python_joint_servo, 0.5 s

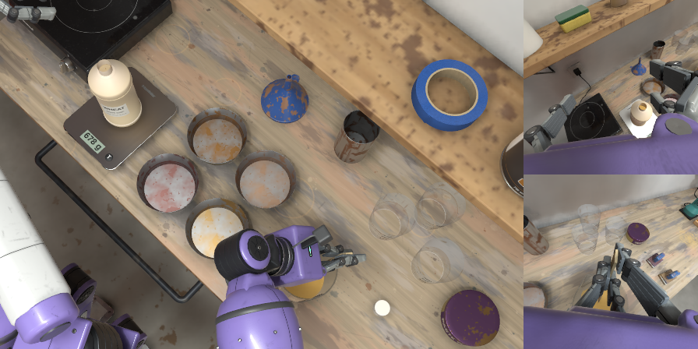R joints 129 112 -85 139 -121 91 95, 535 -398 1095, 59 -48 -64, -63 -78 0, 2. L joints 56 91 39 119 -81 90 24, 507 287 1311, 77 -36 -53, -42 -91 0, 128. Torso joints 369. Camera 261 -382 2148, 26 18 -95, 68 -73 4
right.servo_j([2.250, 1.950, -1.489, 2.431, -2.119, 1.590, 1.656])
right.gripper.move(0.002)
left.servo_j([0.975, 1.583, 0.684, 2.080, -1.421, 1.571, 0.418])
left.gripper.move(0.128)
torso.move(0.369)

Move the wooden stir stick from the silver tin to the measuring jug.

right.servo_j([2.211, 1.950, -1.508, 2.430, -2.145, 1.552, 1.673])
right.gripper.move(0.028)
left.servo_j([0.975, 1.583, 0.684, 2.079, -1.422, 1.571, 0.418])
